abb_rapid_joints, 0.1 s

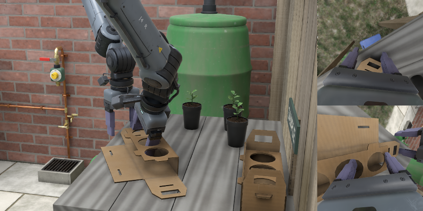R joints -31 19 -28 84 -31 -29 49, 63 -77 37, -5 50 -87, -6 86 50, 83. L joints -9 25 -77 82 6 -56 -2, 48 83 13, 0 0 -100, 97 25 0, 66. Torso joints 764. Base. Camera -243 -1081 439, 31 91 -28, 94 -33 0
T_ROB_R: MoveAbsJ [-31.3,19.3,-28.1,84.4,-30.6,-29.1,48.9], vmax, fine, tool0;
T_ROB_R: g_MoveTo 83.0;
T_ROB_L: MoveAbsJ [-8.7,24.7,-77.5,81.9,5.7,-56.0,-1.6], vmax, fine, tool0;
T_ROB_L: g_MoveTo 66.0;
Set_torso [764.2];
Set_base [0.0,0.0,0.0];

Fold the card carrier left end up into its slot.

T_ROB_R: MoveAbsJ [-30.3,18.9,-28.1,82.3,-30.9,-27.5,48.3], vmax, fine, tool0;
T_ROB_R: g_MoveTo 83.7;
T_ROB_L: MoveAbsJ [-8.7,25.0,-78.4,85.7,7.0,-59.4,-2.0], vmax, fine, tool0;
Set_base [0.1,0.0,0.0];
